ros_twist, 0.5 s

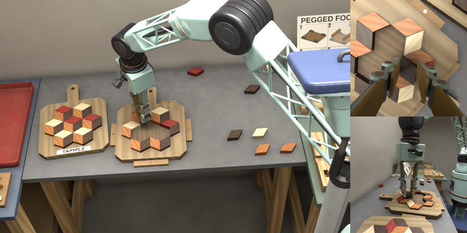R 609 691 874, 0 0 -100, 87 50 0, 33. Base. Camera -634 521 2285, 65 3 -76, -3 -100 -6

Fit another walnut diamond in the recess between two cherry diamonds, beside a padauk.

twist: {linear: {x: 0.004, y: -0.006, z: -0.019}, angular: {x: 0.08, y: -0.12, z: 0.01}}
gripper: {position: 0.024}
cmd_vel: {linear: {x: 0.000, y: 0.000}, angular: {z: 0.000}}
